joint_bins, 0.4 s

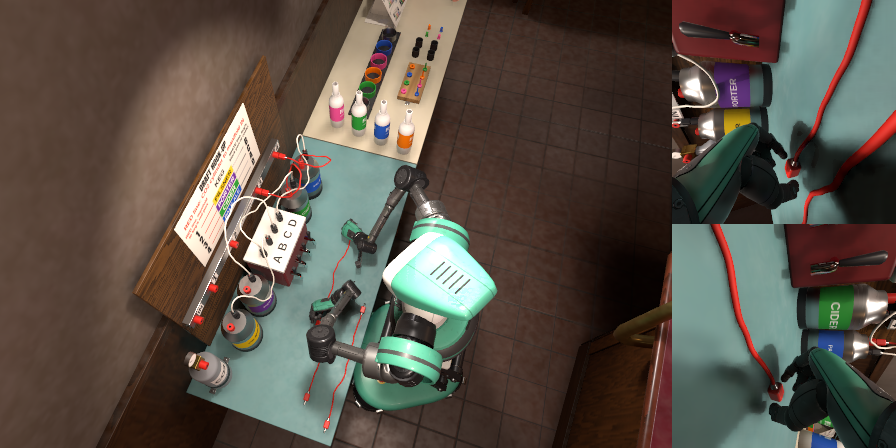R joints 73 59 -124 112 5 -85 78, 383 -375 21, -4 -71 -70, 100 -5 0, 20, tips 15 23 125, 16 72 125, 7 43 74, -10 41 66, -21 39 59. L joints 76 3 -126 90 37 -102 90, 394 79 22, 0 71 -71, -100 0 0, 21, tips 15 -21 124, 15 -71 126, 7 -44 75, -10 -40 66, -21 -39 60. Torso joints 294. Base. Camera 108 474 1857, 18 -41 -89, -95 -32 -4

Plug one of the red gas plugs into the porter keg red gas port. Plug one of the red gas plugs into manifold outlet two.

126 126 128 126 127 129 130 29 127 132 128 128 126 128 128 128 128 128 128 128 128 128 128 122 130 132 126 121 127 124 31 128 126 128 128 133 128 128 128 128 128 128 128 128 128 128 128 128 128 128
